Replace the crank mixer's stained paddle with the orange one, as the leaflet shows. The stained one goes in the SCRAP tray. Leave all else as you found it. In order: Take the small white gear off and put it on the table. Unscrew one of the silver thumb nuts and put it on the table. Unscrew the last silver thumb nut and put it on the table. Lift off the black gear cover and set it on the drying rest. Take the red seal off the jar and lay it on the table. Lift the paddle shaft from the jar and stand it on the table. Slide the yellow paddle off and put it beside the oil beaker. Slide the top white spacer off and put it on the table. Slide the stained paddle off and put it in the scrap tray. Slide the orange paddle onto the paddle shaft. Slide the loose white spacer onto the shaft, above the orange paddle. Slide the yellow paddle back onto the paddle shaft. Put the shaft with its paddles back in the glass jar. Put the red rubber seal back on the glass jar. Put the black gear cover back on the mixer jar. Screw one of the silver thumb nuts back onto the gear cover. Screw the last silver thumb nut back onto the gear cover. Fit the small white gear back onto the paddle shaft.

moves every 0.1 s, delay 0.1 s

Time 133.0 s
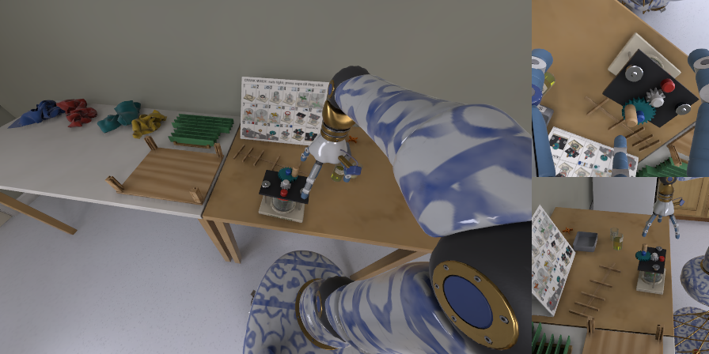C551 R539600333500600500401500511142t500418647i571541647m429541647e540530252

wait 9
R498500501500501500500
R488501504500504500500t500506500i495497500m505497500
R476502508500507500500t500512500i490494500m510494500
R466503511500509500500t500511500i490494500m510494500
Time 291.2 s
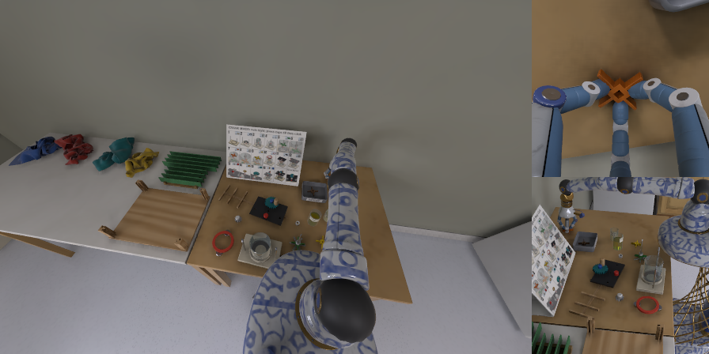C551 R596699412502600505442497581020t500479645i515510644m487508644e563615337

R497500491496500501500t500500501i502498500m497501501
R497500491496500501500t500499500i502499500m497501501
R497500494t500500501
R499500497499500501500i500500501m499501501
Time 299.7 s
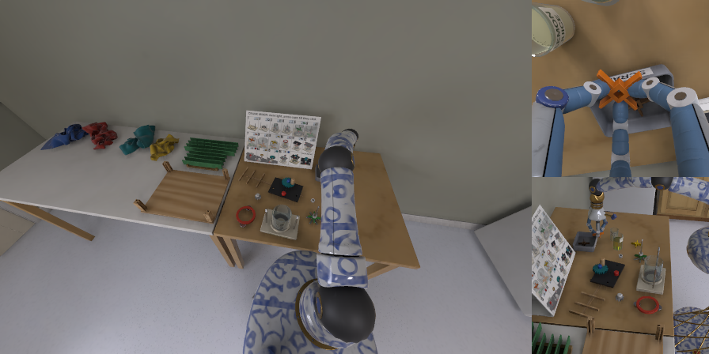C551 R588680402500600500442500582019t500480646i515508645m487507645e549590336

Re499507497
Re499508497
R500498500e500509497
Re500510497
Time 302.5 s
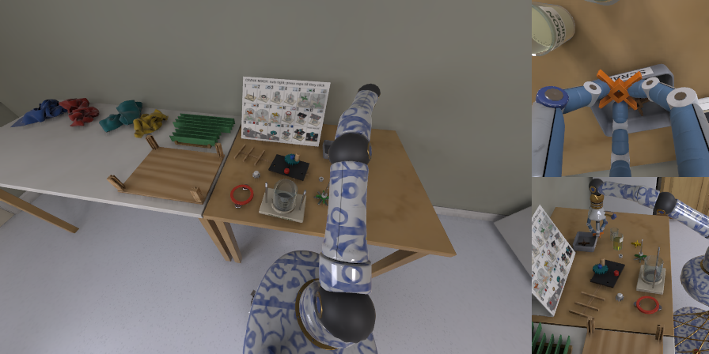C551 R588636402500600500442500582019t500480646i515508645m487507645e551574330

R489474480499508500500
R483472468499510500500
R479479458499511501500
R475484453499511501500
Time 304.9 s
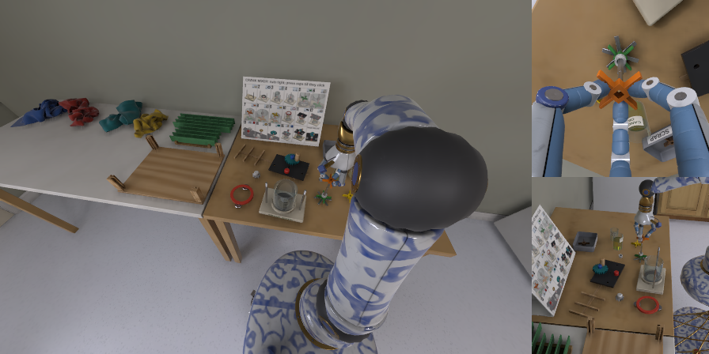C551 R559624348503600500488500599019t500480645i515508645m487508645e533533276

R500504500
hold
hold
hold
R500507500
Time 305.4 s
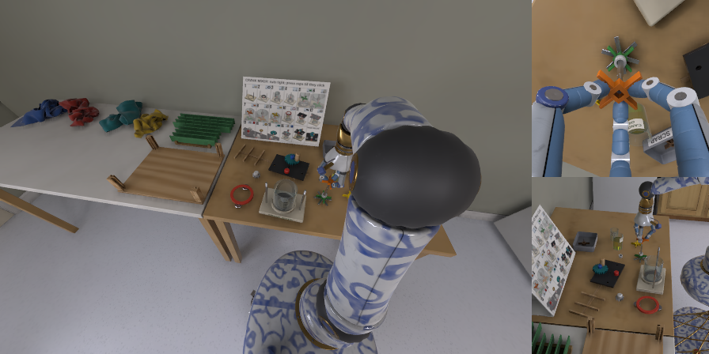C551 R559625348503600500488500599019t500480645i515508645m487508645e533533277

R500515500
R500519500e492504509
R500518499e492504509
R500518500
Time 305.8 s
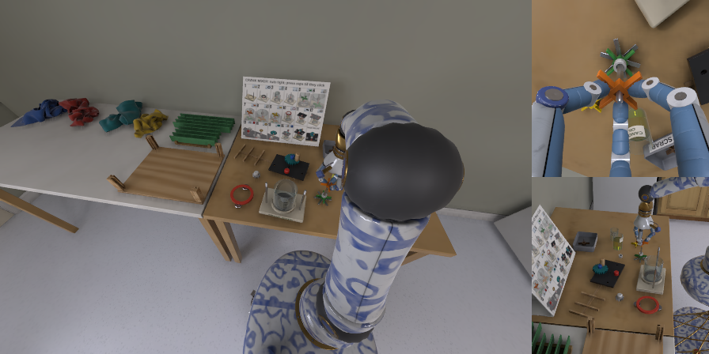C551 R559631348503600500488500599019t500480645i515508645m487508645e530534280

R501518500
R500518500
R500517500
R500516499
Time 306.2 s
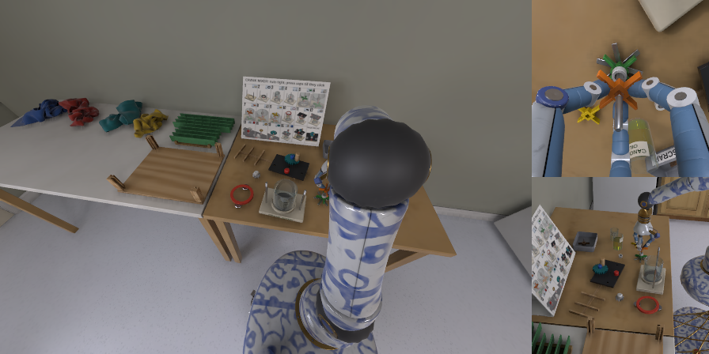C551 R559639348503600500488500599019t500480645i515508645m487508645e528536285

R500513499
R500507500
hold
R500500500
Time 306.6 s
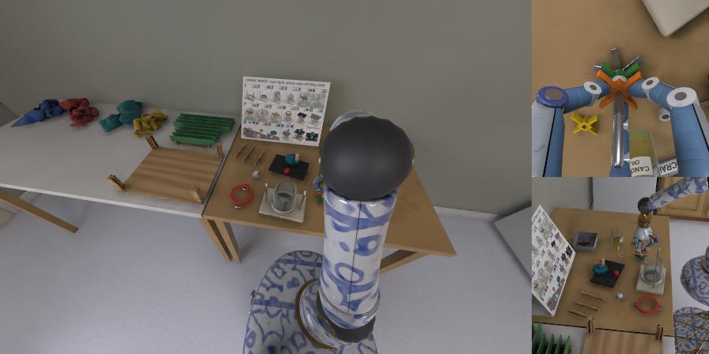C551 R559644348503600500488500599019t500480645i515508645m487508645e528537287

hold
Rt500508496i495494497m503497498
Rt500503499i498498499m501499500
Rt500499500i501500500m499500500
Rt500499500i501500500m499501500
Rt500498500i502501500m498501500
Rt500498500i502501500m497501500
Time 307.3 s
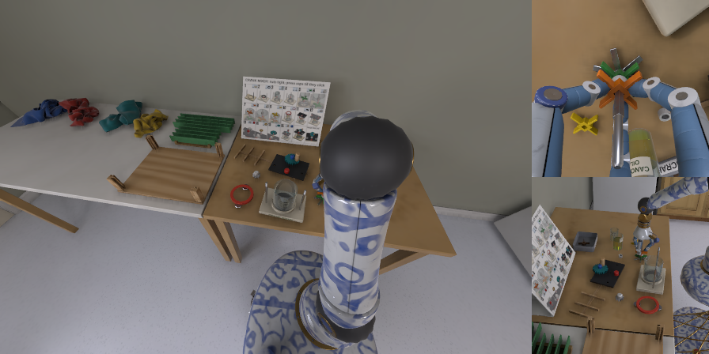C551 R559644348503600501488500599022t500478646i516509645m487508645e528537287

Rt500494500i506503500m493504500
Rt500487501i512507501m487507501
Rt500489501i512507501
Rt500495500i507504501m491505501
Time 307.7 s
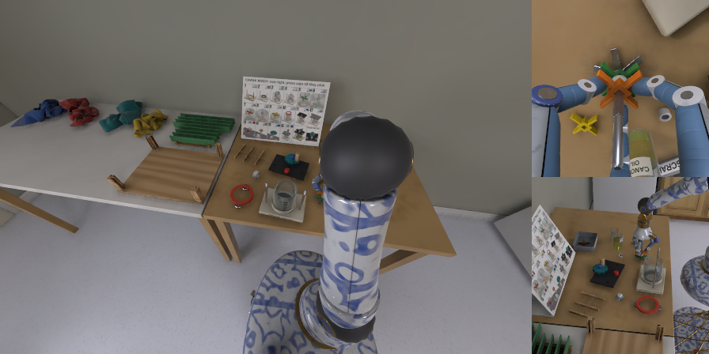C551 R559644348503600501488500599040t500469646i524514646m478513646e528537287

hold
Rt500501500
R500498500
R500489500
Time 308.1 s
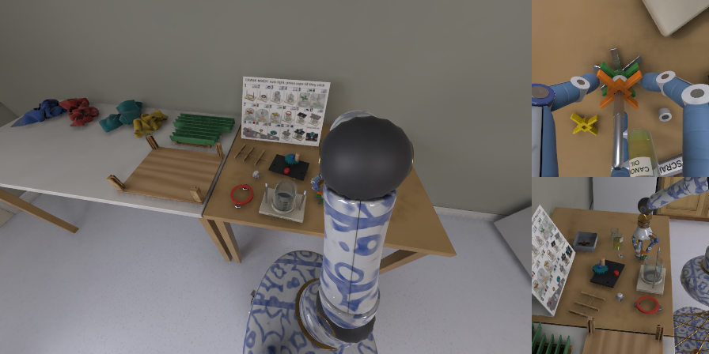C551 R559644348503600500488500599050t500467646i529516646m472516646e528537287

R500478500
R500465500
R500457501t500502500i498499500m502499500
R501455507500496500500t500505500i496498500m504498500
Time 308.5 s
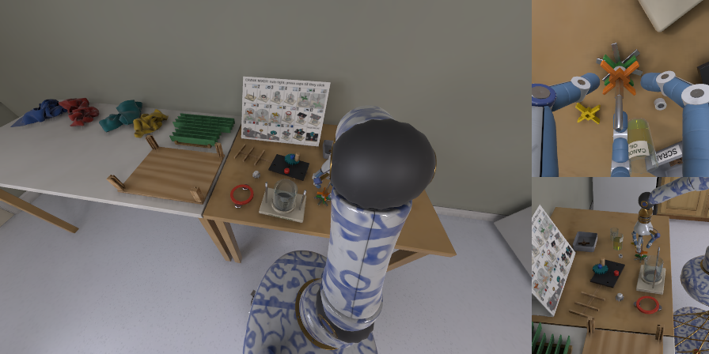C551 R559633348503600501488499599050t500467646i529516646m472516646e532533279

R502462516500492500500
R503488529499488501500t500505500i496498500m504498500e486511529
R504514540499485501500t500501500i499500500m500499500
R505531544499484501500t500504499i495497499m505497499
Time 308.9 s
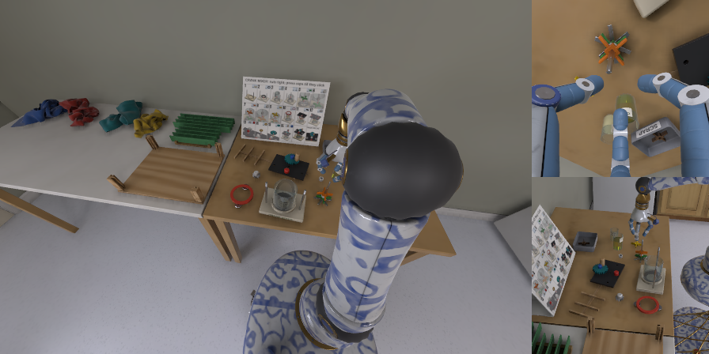C551 R560622357502600501475500597040t500472646i525514646m476514646e528537288

R506536538500483501500t500501500i499499500m501499500
R504538528500483501500t500502499i497498499m503498499
R502535518501485501500t500506498i493496497m507496497
R501522509501490501500t500501500i499499500m501499500
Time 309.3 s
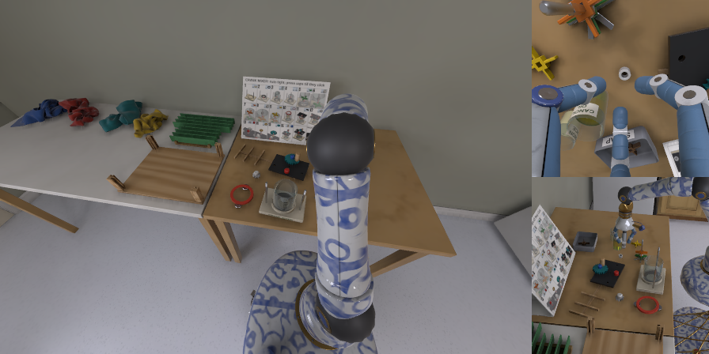C551 R562637371500600499452501588035t500475646i522513646m478512646e528547305

R501508503t500504499i495497498m505497498
Rt500496502i504502502m496502502
hold
R500502500t500499501i502501502m499501502
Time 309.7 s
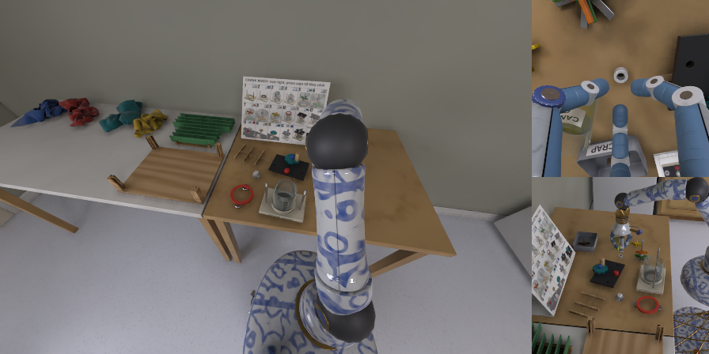C551 R562641373500600500447500585029t500476646i519511645m481511645e529547306

R500510499i498499500m502499500
R499519499t500506498i493496497m507496497
R499521499t500501500i499500500m501500500
R500519499t500504499i496498499m504498499
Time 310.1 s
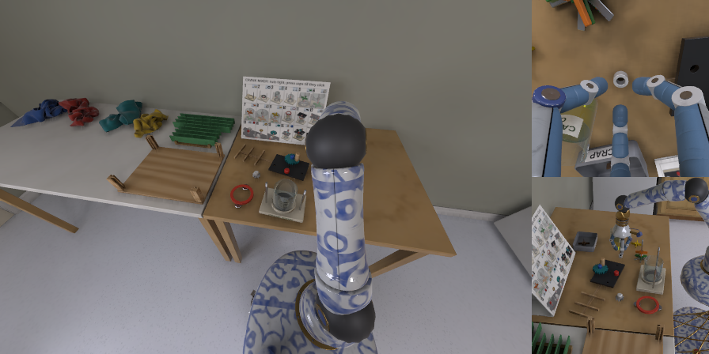C551 R562646373500600500447500585025t500478646i518510645m483510645e528549308

R501514499t500499501i502501502m497502502
R501510499t500502499i497498499m503498499
R500505500t500498501i502501501m497501501
Rt500499501i502501501m498501501
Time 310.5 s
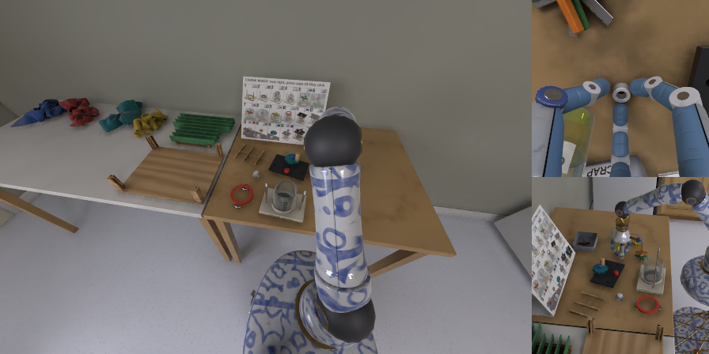C551 R562652372500600500447500585024t500479646i517510645m483510645e529550310

hold
Rt500502501i499499501m501500501
R500500500t500505500i496498500m504498500
hold
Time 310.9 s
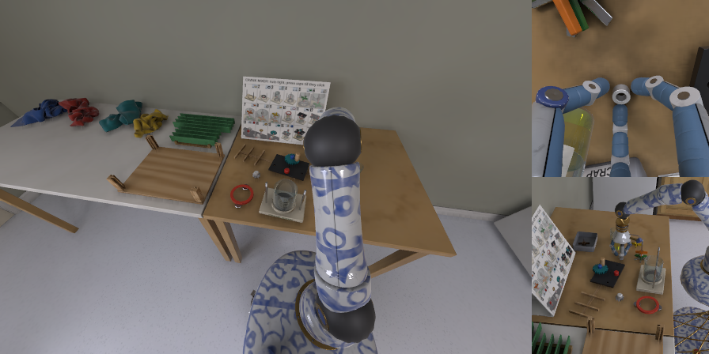C551 R562652373500600500447500585027t500479647i518511647m481511647e529550310

Rt500506500i495497500m505497500
Rt500505500i496498500m504498500
Rt500505500i496498500m504498500
Rt500502498i497498498m503498498
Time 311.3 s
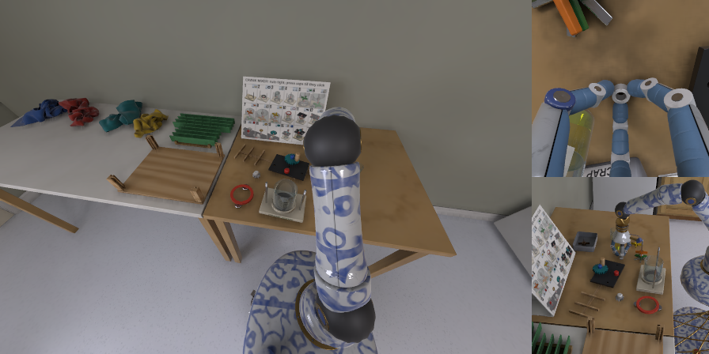C551 R562652373500600500447500585016t500485647i514508647m486508647e529550310

Rt500506496i492495495m508495495
Rt500510494i487492492m513493492
Rt500511495i486492492m514493492
Rm513493493
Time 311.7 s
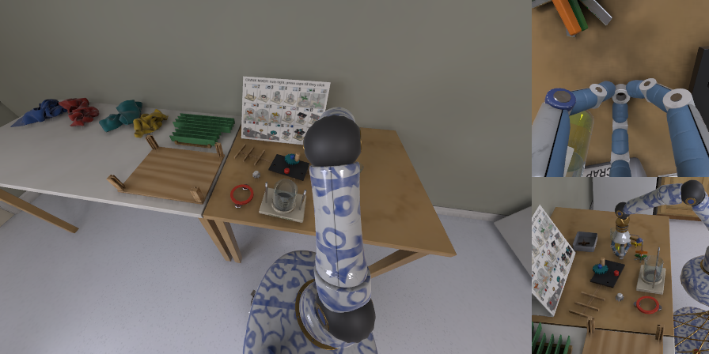C551 R562652373500600500447500585014t500486646i514508646m487507646e529550310

R500499500
R500495500
R500491500e496498497
R500486500
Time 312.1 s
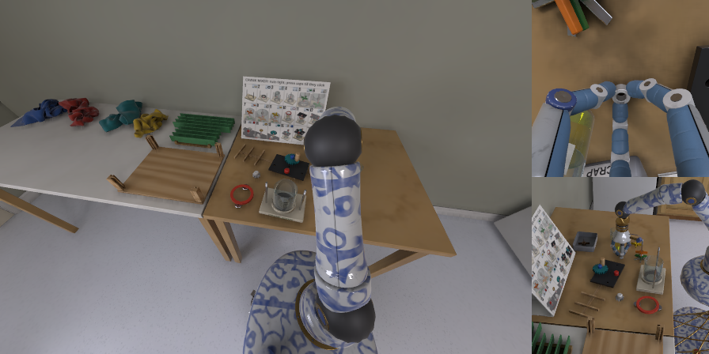C551 R562651372500600500447500585014t500486646i513508646m487507646e529550309

R500484500
R501489500
hold
hold
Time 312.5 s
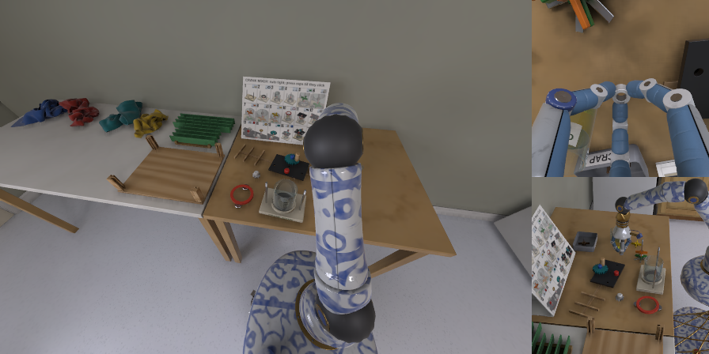C551 R562646373500600500447500585014t500486646i513508646m487507646e528549307

hold
R499484494499498500500
R498469487499495500500m513494494
R497461477499494501500
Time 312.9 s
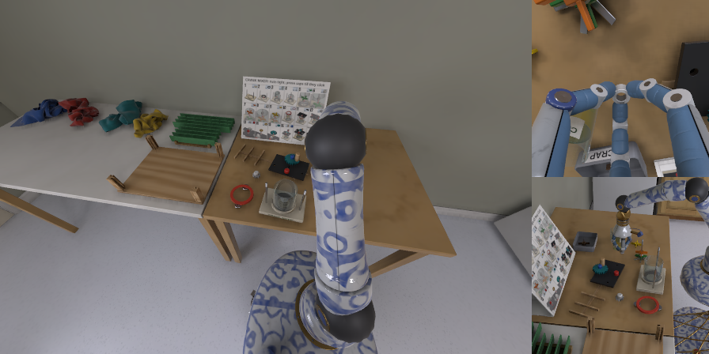C551 R561639370500600499444500583013t500486646i513508646m487507646e528545303

R497461469498494501500
R497462464497494501500
R496464462497494500500
R496469464497494500500
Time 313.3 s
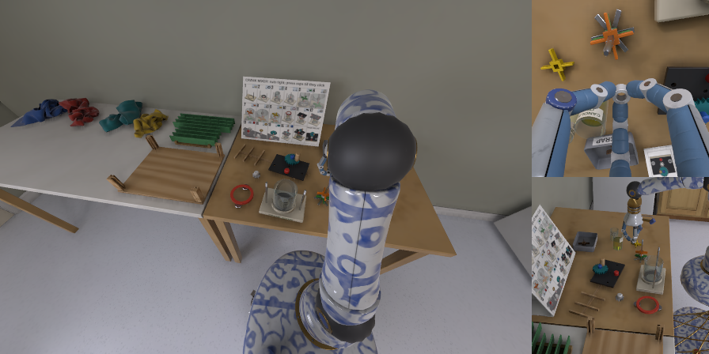C551 R560623356499600497437501578013t500486646i514508646m487507646e533536285

R497474469497495501500
R498485482498497501500
hold
R500499500
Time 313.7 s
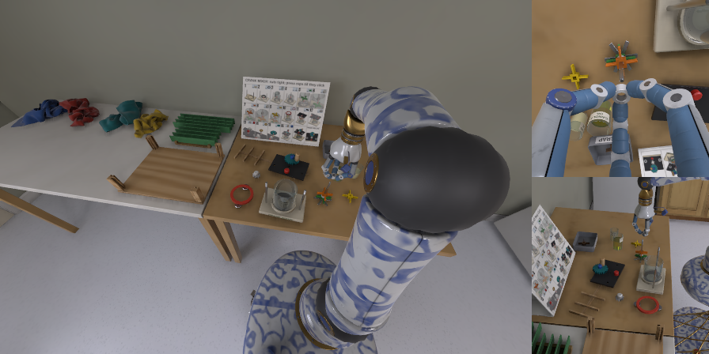C551 R559616347498600495433502575013t500486646i514508646m487507646e537532275

hold
R500501500499500500500
R499506500
R499512499
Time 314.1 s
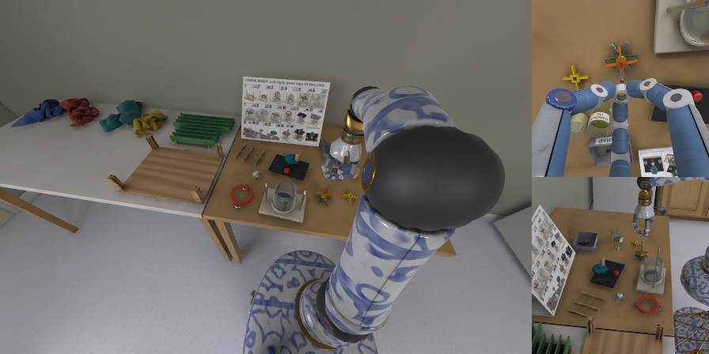C551 R559617347498600494433503575013t500486646i514508646m487507646e536532276

R499513499500500499500t500509496m513495493
R500511499
R500508500
R500507500
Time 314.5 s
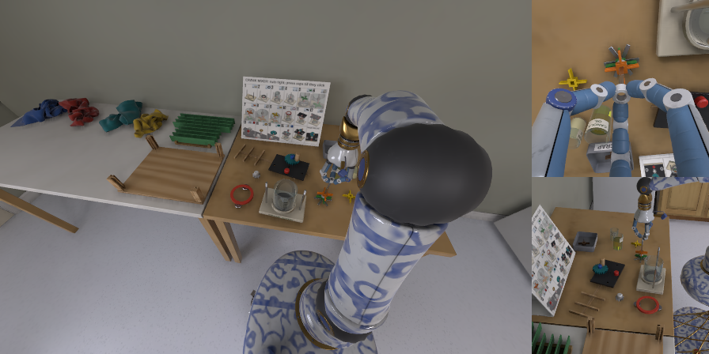C551 R559622347499600494433504575013t500486646i514508646m487508646e536533278

R500507500
R500507500
R500512500
R500517500e494503508
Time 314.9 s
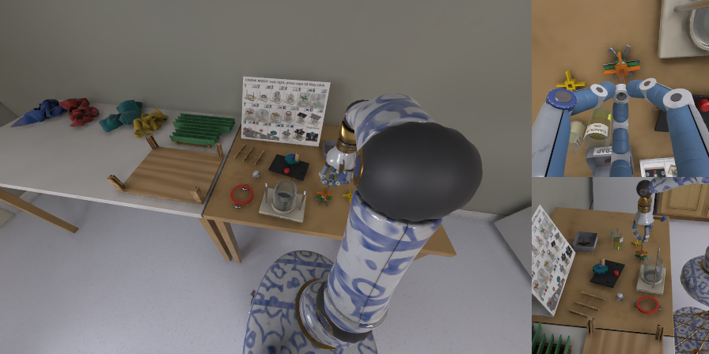C551 R559626347499600494433504574013t500486646i514508646m487508646e535533279

R500519500e493504509
R500519500e495503509
R500519499e496503509
R500519500
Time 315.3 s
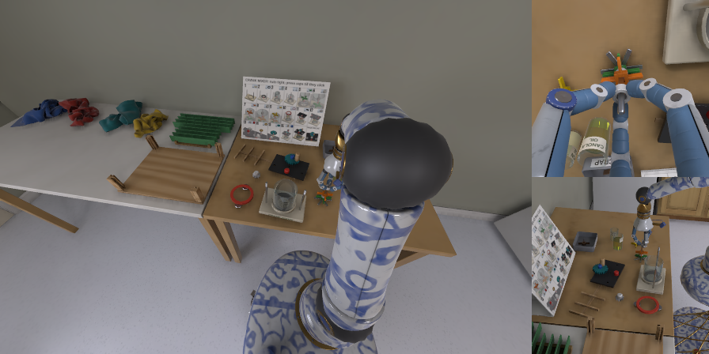C551 R559634347499600494433504574013t500486646i514508646m487507646e532535283

R500517500
R501514500
R500508500
hold
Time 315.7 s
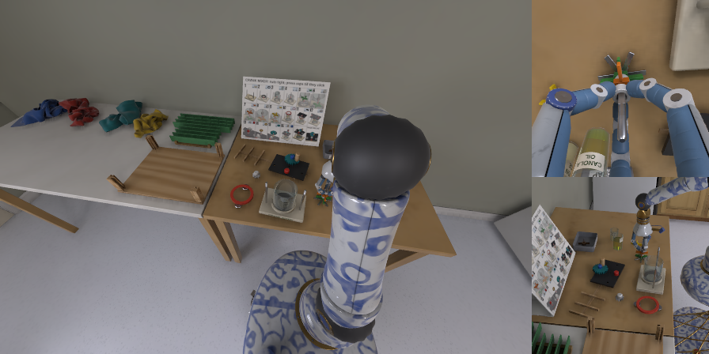C551 R559640347499600494433504574013t500486646i514508646m487507646e531536287

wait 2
Rt500505498i492496496m507497497
Rt500501500i499500500m501500500
Rt500499500i501500500m499501500
Rt500498500i501501500m499501500
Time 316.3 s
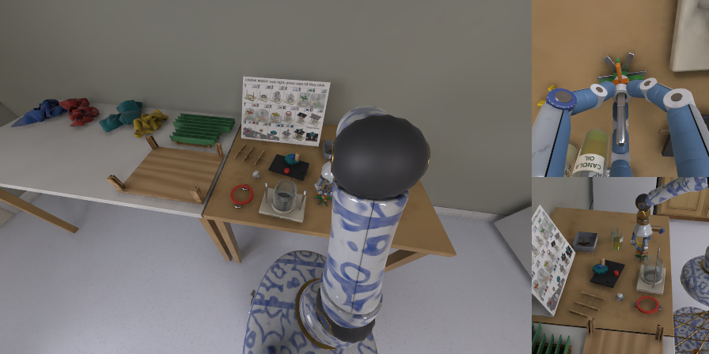C551 R559640347499600494433504574015t500485647i515508647m487508646e531536287

Rt500498499i501501499m498501499
Rt500497500i502501500m498501500
Rt500491500i507504500m493504500
Rm493504500
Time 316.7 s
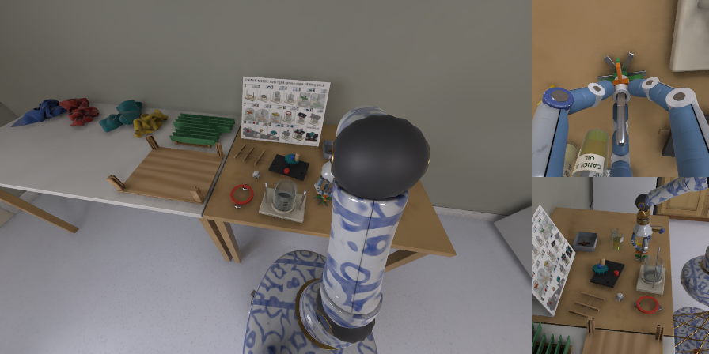C551 R559640347499600494433504574019t500483646i516509646m485509646e531536287

Ri505503500m494503500
hold
Rt500499500
hold
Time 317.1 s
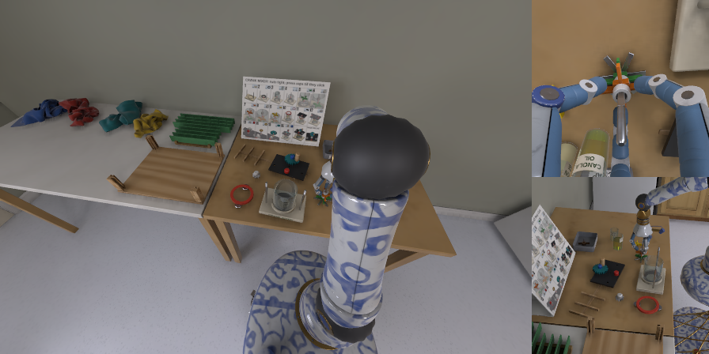C551 R559640347499600494433504574035t500475646i522513647m478513646e531536287

R500494500
R500485500
R500473500
R500462500
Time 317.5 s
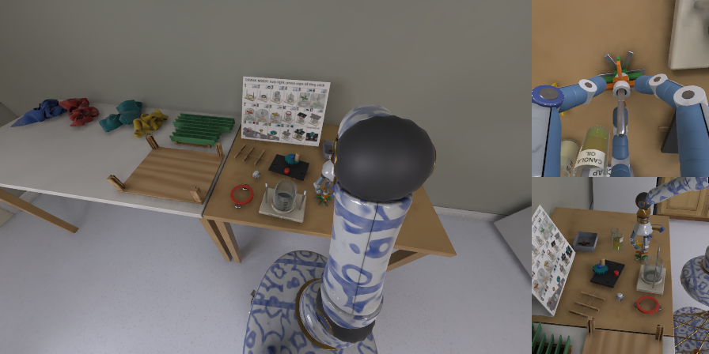C551 R559636347499600494433504575035t500474646i523513647m478513646e533535283

R506460500500498500500
R517466501501494500500
R529482502501491500500t500494500i505503500m495503500
R539503503501489500500t500491500i508505500m492505500
